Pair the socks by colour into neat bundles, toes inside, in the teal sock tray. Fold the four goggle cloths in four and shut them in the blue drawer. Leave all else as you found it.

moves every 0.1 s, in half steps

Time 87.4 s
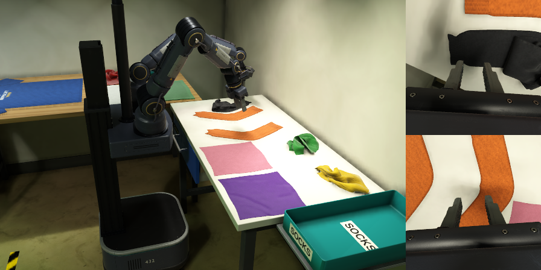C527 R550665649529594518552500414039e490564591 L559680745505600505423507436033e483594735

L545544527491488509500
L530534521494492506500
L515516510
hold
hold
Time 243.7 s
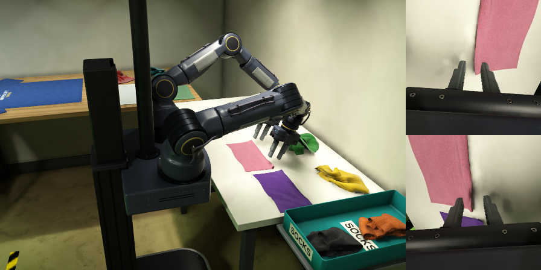C527 R578687571467594491591535523040e568601511 L567687614467594491409466476033e528582618

R503468499506500481500 L503468499504500480500
R500476500505500487500 L500476500503500486500
R501488498501500494500
L498496499501500498500
R498498499
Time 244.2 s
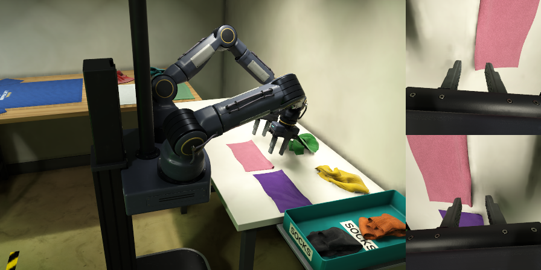C527 R579683571475597493593526524040e567593508 L567683614475597493406474476040e523574618

hold
L499498497
hold
R500496496501500498500 L496496500501496498500
R503492490502502496500 L491492504502488496500
R506486485502506496503 L486486508505480496500
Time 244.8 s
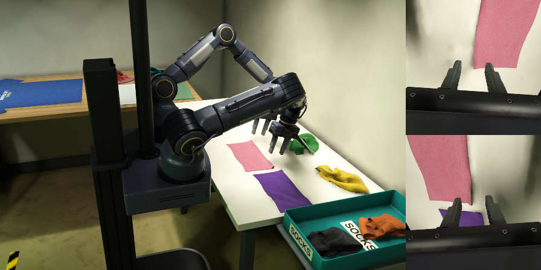C527 R579682570476597494594525523040e567592507 L566682615477597493408476469040e522572618

R507480479502508496500 L482482513506472494500
R509476475505510496504 L479478514507468490500
R510476473505510496500 L474478513507466490500
R511478472503510495500 L474480513507466492500
R510478473503510495500 L473480517507466492500
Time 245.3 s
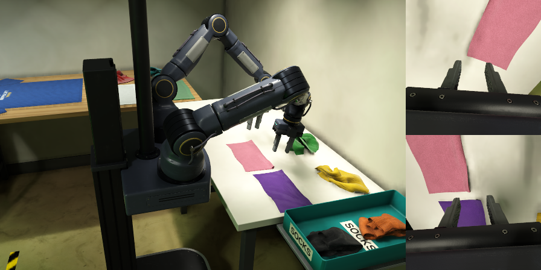C527 R582677564480598499597520516044e567585499 L561677619486599494419485444040e514563618

R510478473503510495503 L471482516507466492500
R511480472503510495500 L471484516507464492500
R511482472503510495500 L471486516504464493500
R511484472502510496500 L468488517504466493500
R510486469502510496504 L467492519503466495500
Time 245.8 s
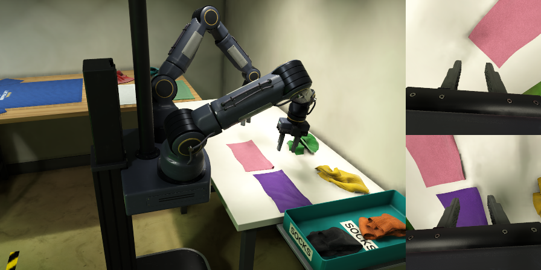C527 R586671556485599503599515506051e565578491 L552673624496600496444494418040e505555618

R512486470503510495500 L465494518500464496500
R512488470503510495500 L464496519500464496500
R509490471502510496500 L462498520500464496500
R510490469502510496503e497494471 L462500520500464496500
R510490469502510496500 L461498522500464496500
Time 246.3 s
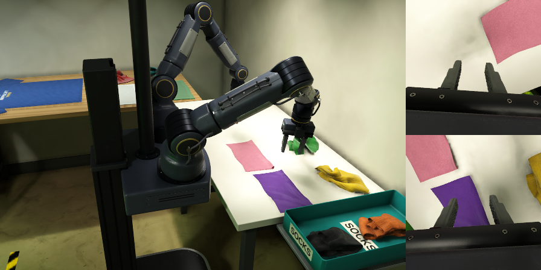C527 R589669548489599507599511496054e563574483 L542673630502600495475496403040e498551619

R513490468502510496500 L458498523498464495500
R512492470502510496500 L456498522498466495500
R512492470501510494503 L456498522500466496500
R510494469501510494500 L455498524500464496500
R510492469502510496500 L455498524500464496500
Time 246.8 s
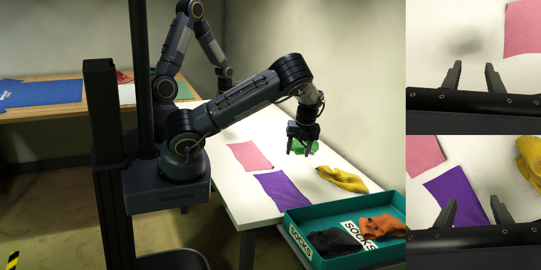C527 R592667539494599509599507487057e561570476 L531673637508600496509495401040e489548620

R513492468502510496500 L453500524500464496500
R513494468500510496504 L454500523498464495500
R511494467500510496500 L450498525498464495500
R510492469502508496500 L451498523500466496500
R511494467502510496500 L451498523500466496500
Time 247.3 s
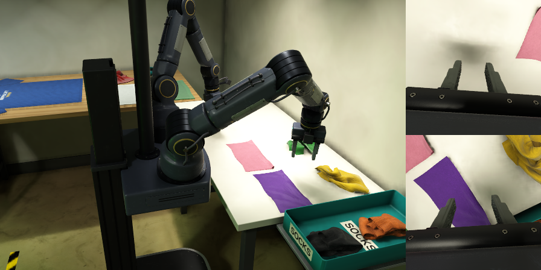C527 R596665531499599511597504478061e558567470 L518673643514599499542493409040e481546621

R514494466502510496503 L449500522498464495500
R512494465502510496500 L447498522498464495500
R512494465502510496500 L448498520500466496500
R512494465501510498500 L448498520500464496500
R512494465501512498504 L447500519498464495500
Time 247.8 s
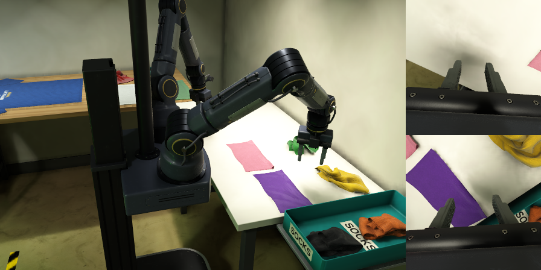C527 R600664522502599512595502468068e555565464 L504673650518598504570490429040e472544621

R515494465502512496500 L448500517498464495500
R513494464502512496500 L444500515500464496500
R512494461501512498500 L445498513500466496500
R515494460501512498504 L444502511497466494500
R515494460501512498500 L444508511496466491500
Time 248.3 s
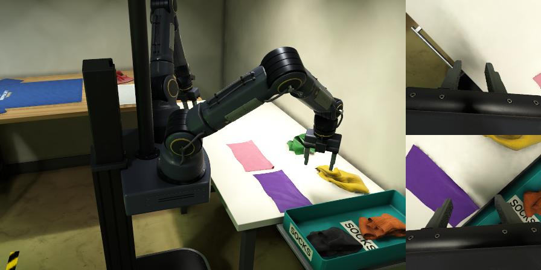C527 R604663512506599513590500457072e552563459 L489673653522597509589484456040e463544622

R514494462501512498500 L444514511495466488500
R514494462501512498500 L445520509492468486500
R514494462501512498504e494502478 L444528506491470484500
R514494462501512498500 L444532506489472483500
R514496462503512499500 L444536504489470483500e458536536
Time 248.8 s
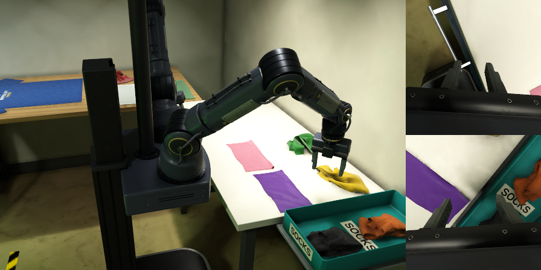C527 R609661501509599513585499447076e550563454 L474681656533594508594468486040e451549629

R513496464503512499500 L446538503490472481500e457542538
R512496461500512500503 L446540503489472478500
R511494463500510500500 L444540502488472480500
R511496467501510498500 L453536499491476484500
R510498473501508498500 L464528499493480487500
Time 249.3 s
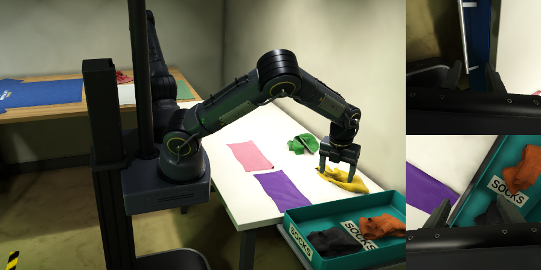C527 R612660492511598513579499439079e548563450 L461691656547588509587452513040e439562638

R505498482 L476518498495486493500
R501498494500502500500 L490506497497496496500
L496500498
R498500499 L498498499
hold
hold
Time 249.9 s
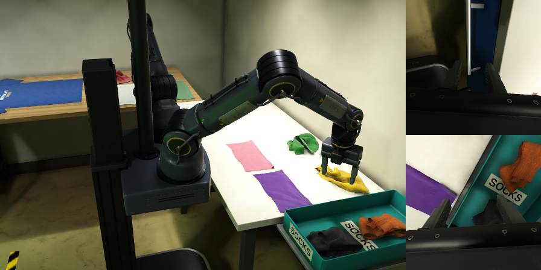C527 R613660491511598513578500437079e547563450 L458693656549587510585450517040e435565640

L501510503499498497500
R498498499 L502524508498498495496
L505538512496496491500
L508548514494496490493
L514552512496496491500
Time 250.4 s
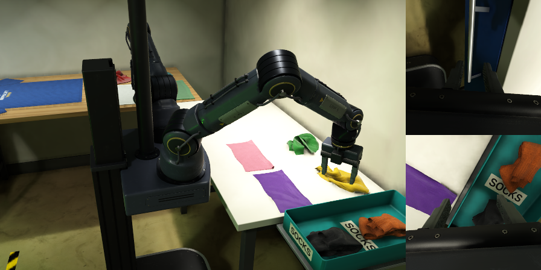C527 R613660491511598513578500438079e547563450 L460703659555583508581445521033e432574645

L517552511498496492500
L516548509498498495500
L519544508
L518534505
L515526501500500500497
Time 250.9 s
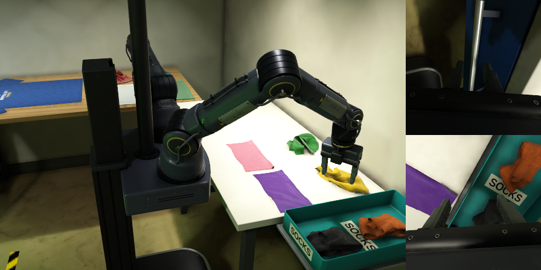C527 R613660491511598513578500438079e547563450 L466715662557581508579442523033e430588651

L513522500
L515522501
L515522501
L516520500
L513516500
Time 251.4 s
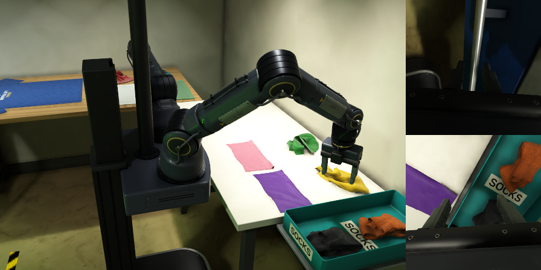C527 R613660491511598513578500438079e547563450 L470721662557581508578442523030e430595653

L510510499
L504504500
hold
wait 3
L497498496500500500470
hold
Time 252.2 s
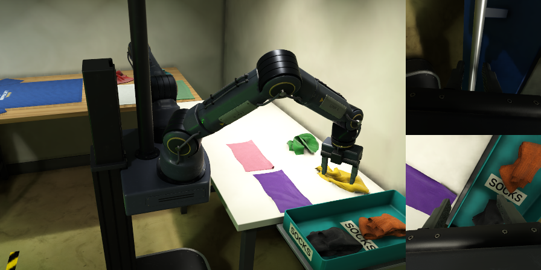C527 R613660491511598513578499438079e547563450 L471722662557582508579443523030e430597654

hold
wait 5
L498500499
L496500498
L492500498
L488500496
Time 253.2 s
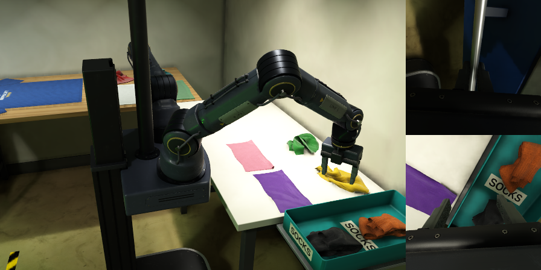C527 R613660491511598513578500438079e547563450 L471722662558581508578442523012e430597654

L484500496
L487500495
L490500497
L492500498
hold
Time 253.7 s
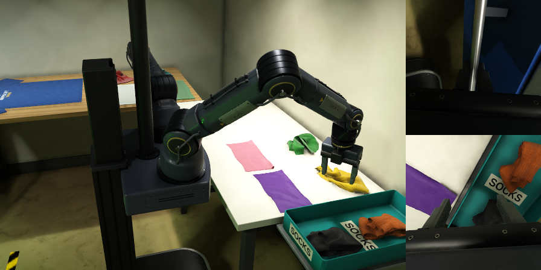C527 R613660491511598513578499438079e547563450 L469722661558581508578442523012e429596653

hold
hold
L484500496
L473500492
L457500488
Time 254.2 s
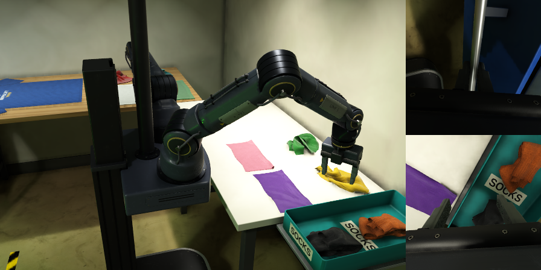C527 R613660491511598513578500438079e547563450 L465722660558581507578442523012e428596653

L447500485
L443500483
L443500483
L445500484
L445500484
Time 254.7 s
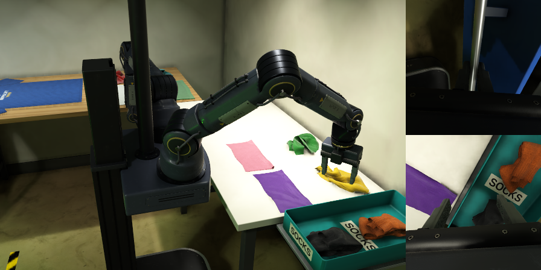C527 R613660491511598513578499438079e547563450 L452722657558581507578442523012e422596650

L443500483
L443500483
L445500484
L445500484
L445500484
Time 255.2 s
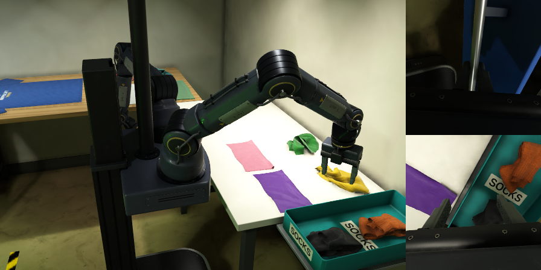C527 R613660491511598513578500438079e547563450 L436722652558581507578442523012e417597647

L446500482
L458500486
L469500490
L485500494
hold
